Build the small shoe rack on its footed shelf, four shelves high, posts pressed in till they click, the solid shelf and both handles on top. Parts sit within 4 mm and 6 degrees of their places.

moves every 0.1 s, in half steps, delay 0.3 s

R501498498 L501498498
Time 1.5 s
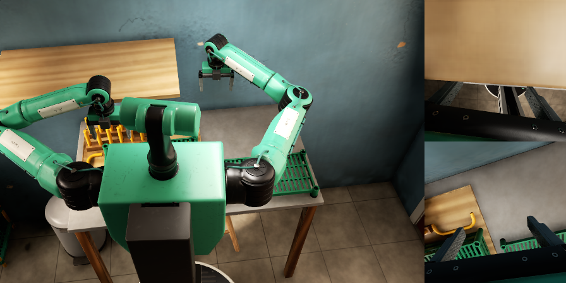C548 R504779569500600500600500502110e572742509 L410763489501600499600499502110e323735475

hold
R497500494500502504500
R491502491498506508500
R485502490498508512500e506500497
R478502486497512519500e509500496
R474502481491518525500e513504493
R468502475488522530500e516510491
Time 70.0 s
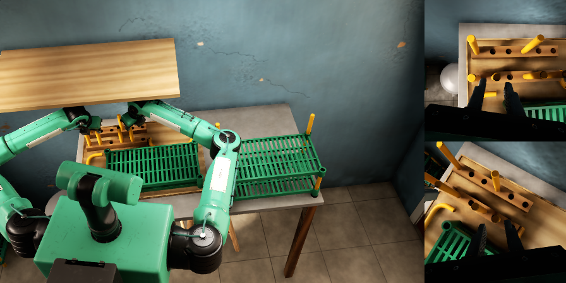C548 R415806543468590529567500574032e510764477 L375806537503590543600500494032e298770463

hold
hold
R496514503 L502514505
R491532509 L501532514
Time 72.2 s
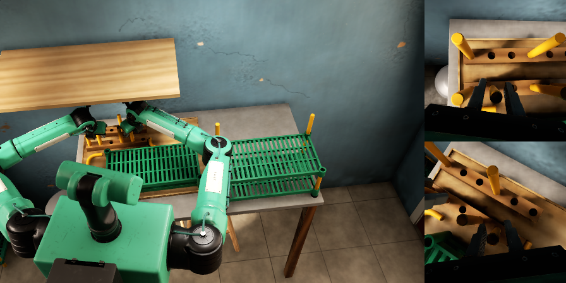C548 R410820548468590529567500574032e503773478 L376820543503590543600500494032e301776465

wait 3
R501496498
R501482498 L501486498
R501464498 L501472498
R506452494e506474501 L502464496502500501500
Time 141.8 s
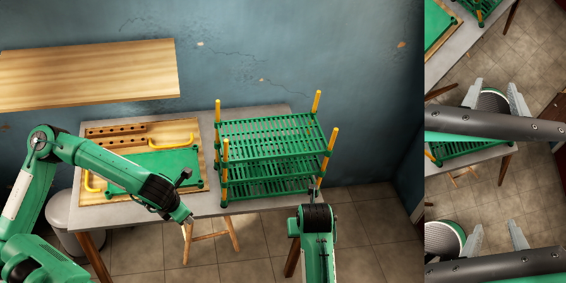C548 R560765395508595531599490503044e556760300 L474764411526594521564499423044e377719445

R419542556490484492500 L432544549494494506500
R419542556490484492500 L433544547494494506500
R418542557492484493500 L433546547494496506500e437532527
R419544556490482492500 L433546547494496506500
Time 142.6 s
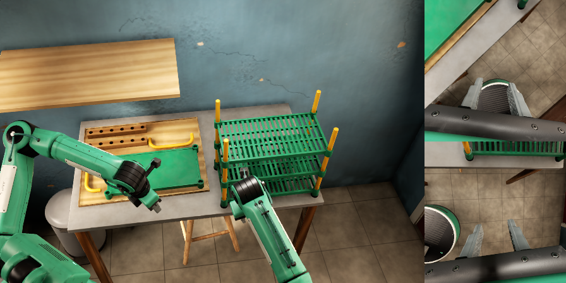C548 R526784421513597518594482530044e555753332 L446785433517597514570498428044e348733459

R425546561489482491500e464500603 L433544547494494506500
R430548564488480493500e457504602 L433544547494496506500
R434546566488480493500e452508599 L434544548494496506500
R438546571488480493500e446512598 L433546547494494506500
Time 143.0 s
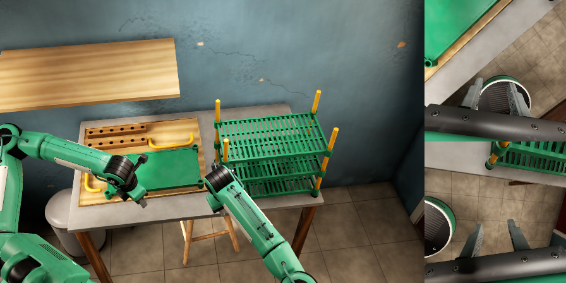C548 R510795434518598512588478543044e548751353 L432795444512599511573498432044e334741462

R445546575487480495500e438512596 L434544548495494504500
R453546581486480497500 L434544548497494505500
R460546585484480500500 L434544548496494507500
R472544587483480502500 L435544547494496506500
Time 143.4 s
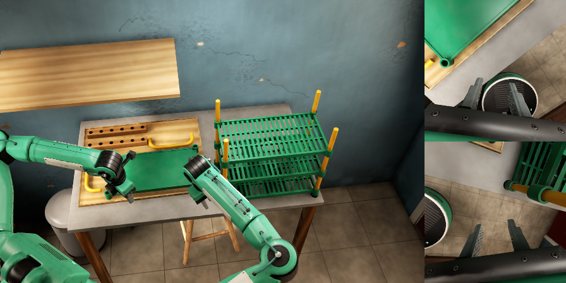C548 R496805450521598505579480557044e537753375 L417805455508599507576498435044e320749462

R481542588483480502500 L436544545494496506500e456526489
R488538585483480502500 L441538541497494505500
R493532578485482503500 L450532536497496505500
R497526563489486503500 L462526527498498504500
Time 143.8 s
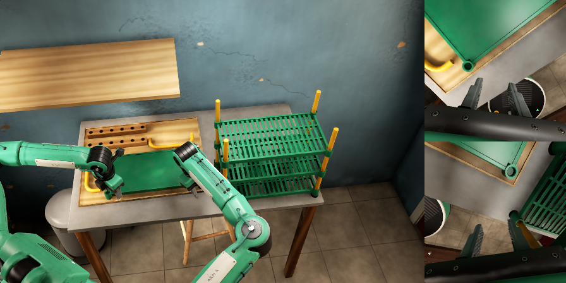C548 R489815469521598495569489571044e520759393 L403816466504600503578499437044e308756459

R501518544492490502500 L473518519498498504500
R504506523 L486508508499498502500
hold
hold
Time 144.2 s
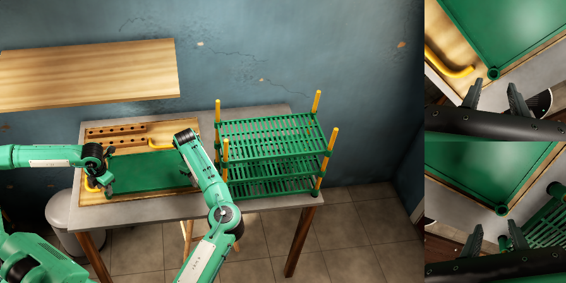C548 R487823485520597486561499580044e503765405 L393823474501600501580500440044e302760458

hold
R502498496500500500500
hold
L504498497
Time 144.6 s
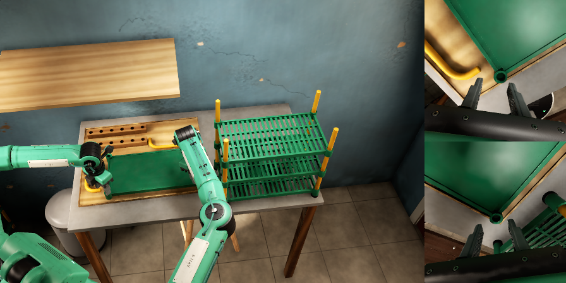C548 R487823487520597486560500580044e502766406 L392824475500600500580500440044e302760457

L506498497
hold
hold
hold
R506510494 L503508495
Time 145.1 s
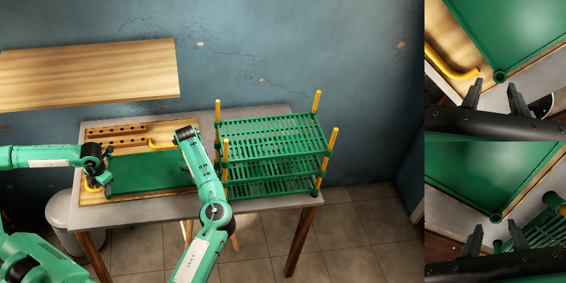C548 R487823487520597486560500580044e502766406 L393824475500600500580500440044e302760458

R509522491 L506520489
R509530491e502512501 L508532490
R507534492 L504538493
R501532494 L500534496
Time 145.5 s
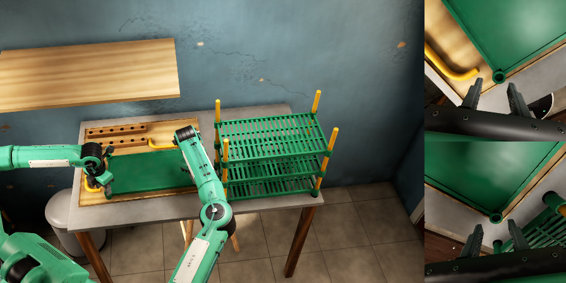C548 R488825487520597486560500580044e503767405 L393825474500600500580500440044e303761458

R500526496 L499524497
R499514497 L501514498
hold
hold
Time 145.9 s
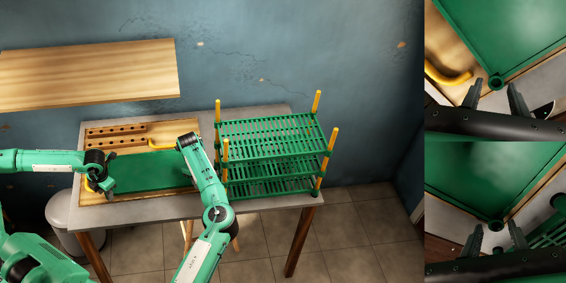C548 R489831486520597485560500580044e504769405 L394832473500600500580500440044e304763459

hold
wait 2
R506498497
hold
R505498496
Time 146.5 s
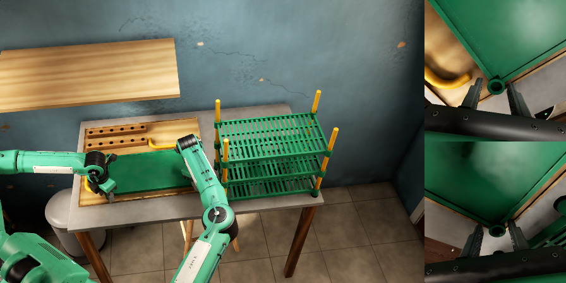C548 R489833486520597485560500580044e504770405 L394834473500600500580500440044e304764459

hold
hold
R501498498500502500460 L502498496500500500460
R501498498500502500460 L502498496500500500460
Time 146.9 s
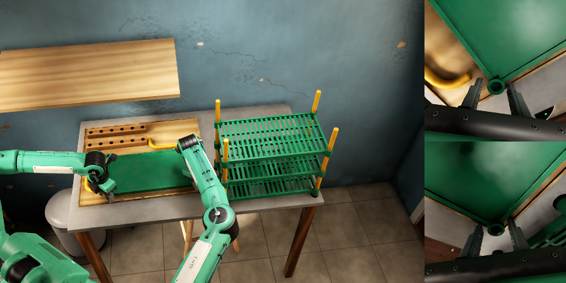C548 R490833486520597486560500580044e505770405 L394834473500600500580500440044e304764459

R501498498500500500460 L501498498500500500460
L501498498500500500490
R500498496 L499498497502500501490
R498498495500500500473 L501498498502500501490
Le510492503
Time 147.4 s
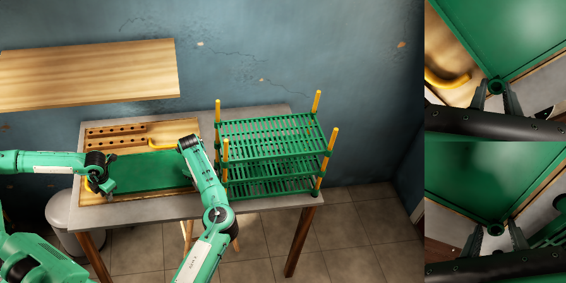C548 R490833486520597485560500580033e504770405 L394834473501600500580499440027e304764459

R499498497
R499496497 L501496498
R499484497 L501484498
R500466496 L502468496
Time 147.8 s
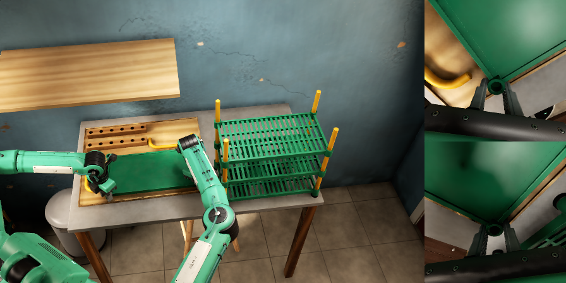C548 R490833486520597485560500580027e504770405 L394834473501600500580499440027e304764459

R496448486 L498450487
R493434476 L495438477
R492422468500498500500e517458486 L495426468501500498500
R491414463e517448482 L494420462
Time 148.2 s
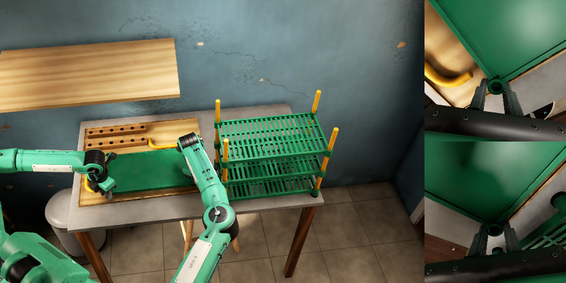C548 R490829486520597485560500580027e505767404 L394830473501600500580499440027e303761458

R493412459500498500500 L495416459
R495414459 L498416458500500500500e496464491
R501414457 L504414456e502458492
R505416455e518442471 L506416456
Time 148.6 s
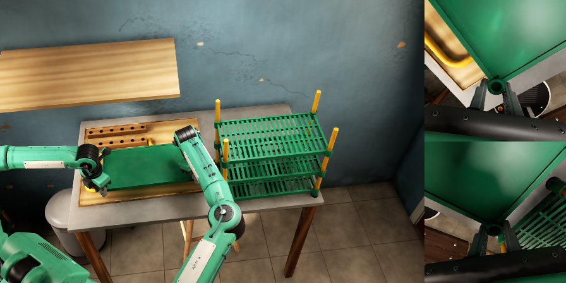C548 R488812479521597485560499580027e510756400 L392815466502600500580498440027e299756455

R508418452e515428465 L510414453502500501500
R510418453e512428461 L512414454
R513420452e511434460 L513416452
R513422452e507436458 L514416453501500503500
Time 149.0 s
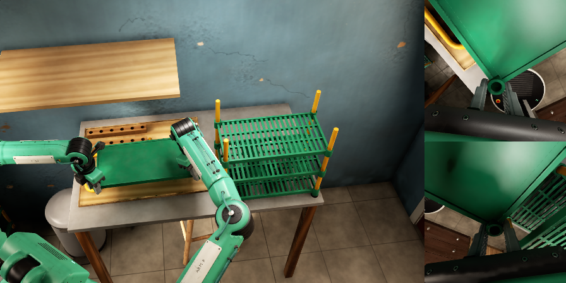C548 R488794470521597485560499580027e515743392 L392797457502600499580498440027e300747453

R514420453500500500500e504438456 L516416454
R513418455e497436455 L516416454
R512426458500500500500e491436458 L514424458
R509434464e491448463 L511432463502500501500
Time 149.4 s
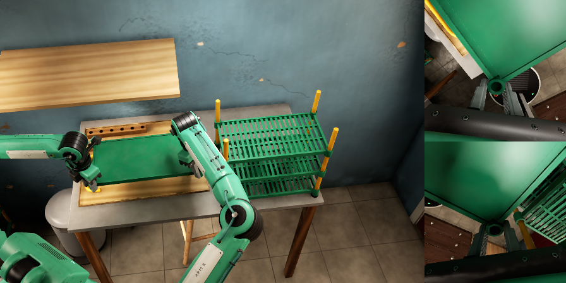C548 R490780461520597485560500580027e517732385 L394781448501600499580499440027e303740452

R507448474500500500500e495470477 L509446471
R505462482e497486489 L508460482
R502478492e496494498 L505476491502500501500
hold
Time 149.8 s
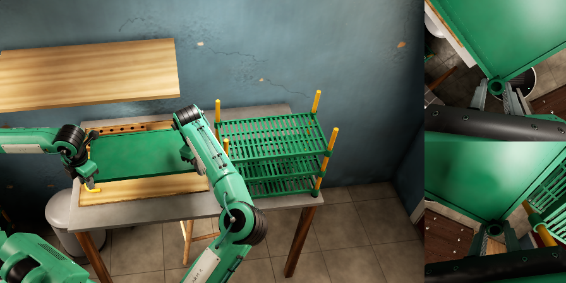C548 R493763452520597485560500580027e517717374 L397764439501600499580499440027e308729450

hold
hold
R499496497 L502496496
R499488497e497492505 L502486496e506490501
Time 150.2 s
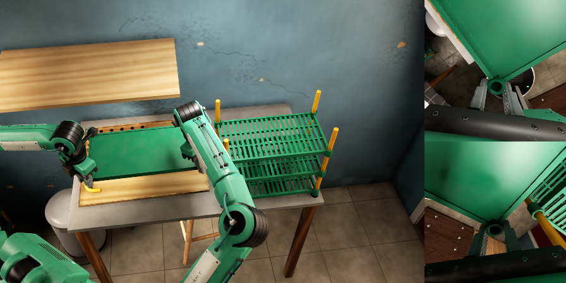C548 R494759450519597485560500580027e517716373 L398760437500600499580499440027e309727449

R499474497e497478505 L501474498e504476502
R496462498e497466505 L499462497e504462502
R496452498e496460507 L499452497e504456500
R498444499e494458506 L501442498e507452499
R499448497e494460506 L501448498e506456501
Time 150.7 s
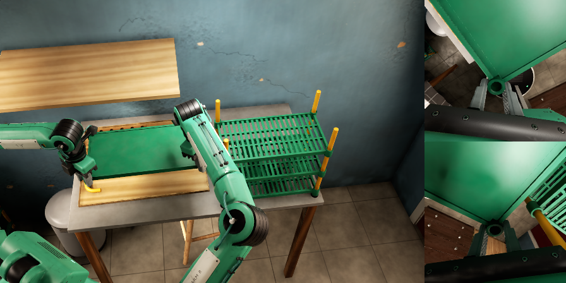C548 R494755450519597485560500580027e517711373 L398756437501600499580499440027e309723449

R499456497e497462505 L501456498e506458501
R498458499e497462505 L501458498e505458503
R498454499e497460505 L501454498e506456501
R499456497e497460505 L502454496e506456501
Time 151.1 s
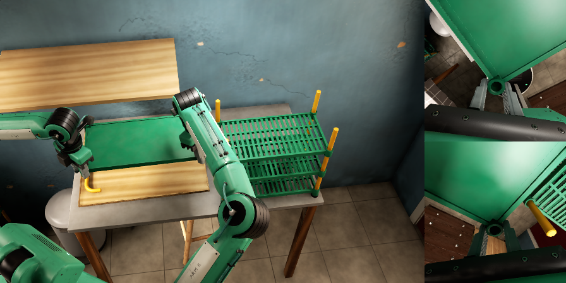C548 R494745450520597485560500580027e516702373 L398746437501600499580499440027e309713449

R499458497e497460505 L502456496e506456501
R499460497e499462506 L501460498e504458502
R498456499e497462505 L501456498e504458502
R496458498e497462505 L499456497e505458503
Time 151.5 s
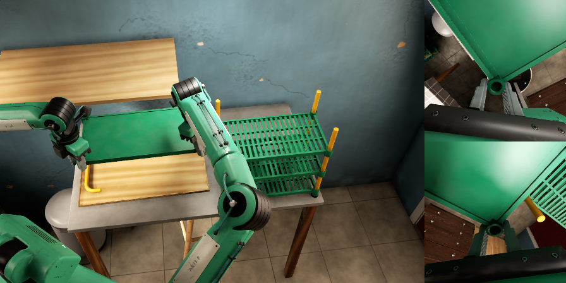C548 R494735450519597485560500580027e516692373 L398736437500600499580499440027e309703449

R497456496e497462505 L500456496e505458503
R499460497e499462506 L502460496e505458503
R499468497e499464506 L501468498e503462504
R499484497e499480506 L501482498e504476502
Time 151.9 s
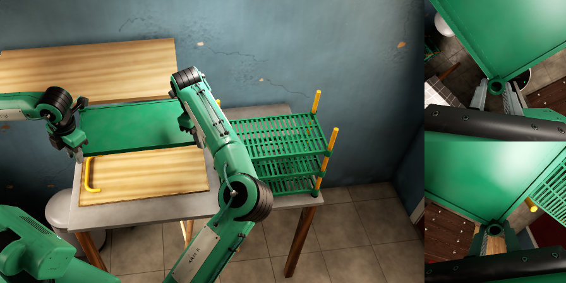C548 R493726450519597485560500580027e516683373 L397727437500600499580499440027e309695449

hold
hold
hold
hold
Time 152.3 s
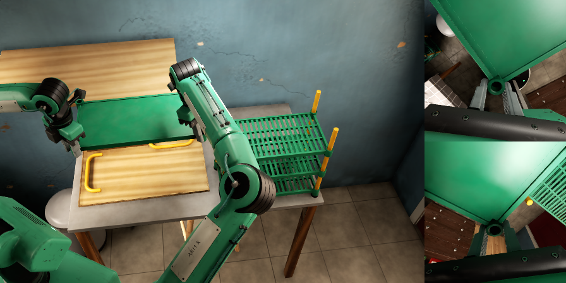C548 R494721450519597485560500580027e517678373 L398722437500600499580499440027e309689449

hold
B502498501
B507491505
B515481510
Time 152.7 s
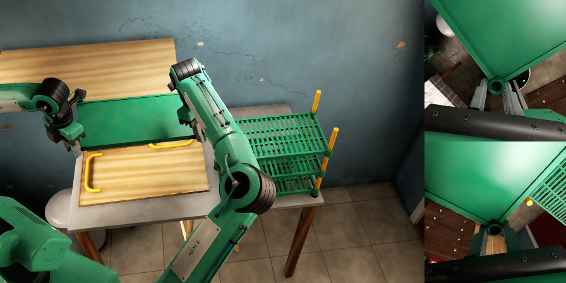C548 R494721450519597485560500580027e517678373 L398722437500600499580499440027e309689449

B522472516
B529464520
R505500498 B535458524
B538454526
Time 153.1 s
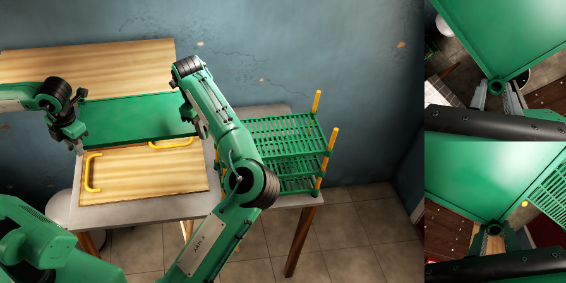C548 R497721454520597486558500582027e521678376 L401722439501600499581499442027e312689449

B540451528
B540451528
B538454526
B535457524
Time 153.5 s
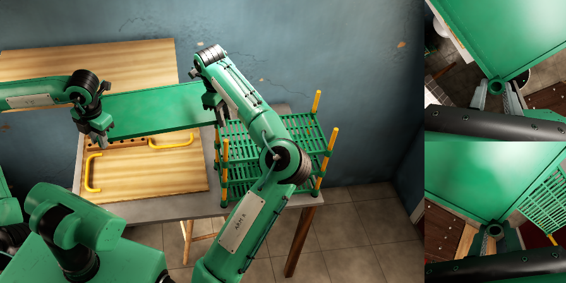C548 R513721470521597487551500586027e545678396 L419722447501600499586499449027e330689449

B530463521
B523471516
B516480511
B509489507
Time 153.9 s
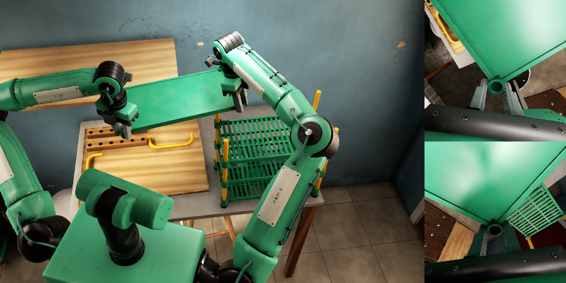C548 R526722485521597489544501590027e562678413 L434722455500600499590499456027e344689450

hold
hold
hold
hold
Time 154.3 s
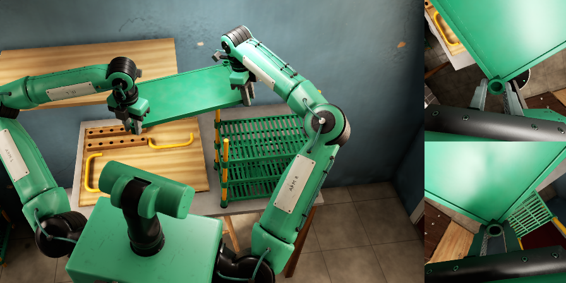C548 R529721490522597489542500591027e567678418 L438722458500600499591499458027e348689451

hold
hold
hold
hold
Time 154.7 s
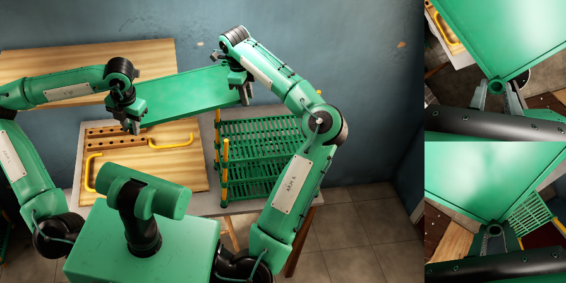C548 R529721490522597489542500591027e567678418 L437722458501600499591499458027e348689451

R513498493 L514498499504502502500
R533500493502504501500 L531498501
R556502490 L553500504503504504500
R573504488502506501500e540510477 L568500505503506504500
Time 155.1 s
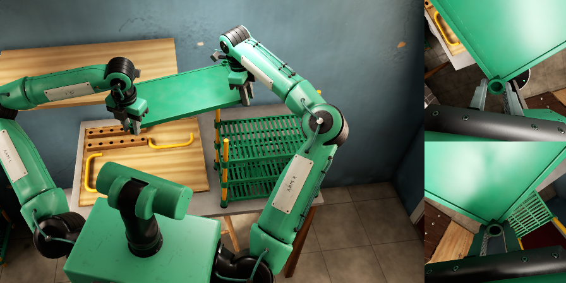C548 R530721489522597490542500591027e568678418 L438722458501600499590499457027e349689452

R584506485501508503500e546512471 L578502507504508505500e577476526
R589504483503508504500e550514468 L583500507504508505500e585476524
R592504482501508503500e549518470 L586500506504508505500e589480524
R592504482501510503500e546520471 L585502508505508503500e590486523
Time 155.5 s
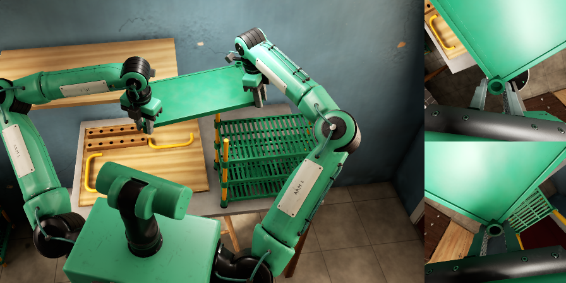C548 R542723488521597490545500589027e574680414 L449723459499600500589501454027e358687455

R592508482501510503500e542520470 L584506510504508502500e591490518
R591508484501510503500e538522473 L584508510504508502500e590494515
R591510484500510500500e534522475 L584512510504508502500e591500514
R589514483498510499500e530522478 L584516510502508501500e589504513
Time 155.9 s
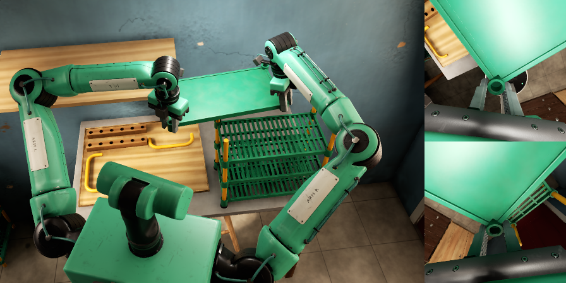C548 R565725484518598490551499586027e588684404 L471723462498600501586503449027e381682461

R589518483498510499500e528522483 L581524511502510501500
R587518484496510498500e524522486 L580530512501510498500
R579518484497510496500e519520490 L572532510501510498500
R567516487497508496500e513518493 L561530509500508500500
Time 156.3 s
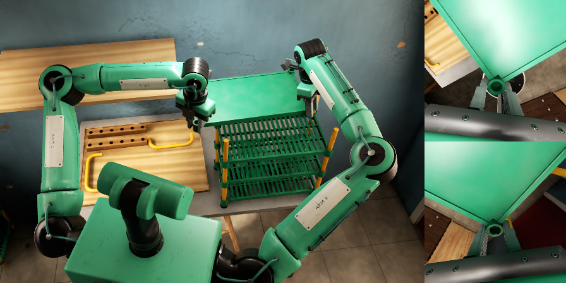C548 R585729481518598489556499583027e596688398 L490727464498600501582502443027e399683463

R551512490496508498500e507514499 L546522507500506500500
R534506492498506499500e504510502 L529516505502504501500
R515500494 L511506501
R503496495 L498500499
